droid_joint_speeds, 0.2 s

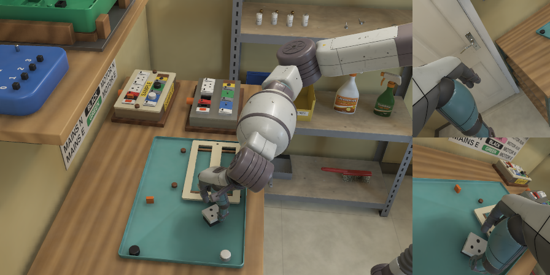R joints 77 20 -90 97 38 -108 125, 654 5 60, 0 0 -100, 64 -77 0, 35, tips 22 20 153, 22 96 155, 9 54 93. L joints -3 54 41 123 64 -91 6, 459 575 290, 0 0 -100, -100 0 0, 119, tips 21 14 152, 30 -130 154, 6 -130 154. Torso joints 554. Base. Camera 580 802 953, 9 -77 -63, -99 -12 1

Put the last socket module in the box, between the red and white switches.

[-0.10, 0.01, -0.04, -0.05, -0.11, 0.15, 0.00, 0.70, 0.000, 0.000, 0.000, 0.000, 0.000, 0.000, 0.000, 0.000, 0.000, 0.00, 0.00, 0.00, 0.00, 0.00, 0.00, 0.00, 0.00, 0.000, 0.000, 0.000, 0.000, 0.000, 0.000, 0.000, 0.000, 0.000, 0.000, 0.000, 0.000, 0.00]
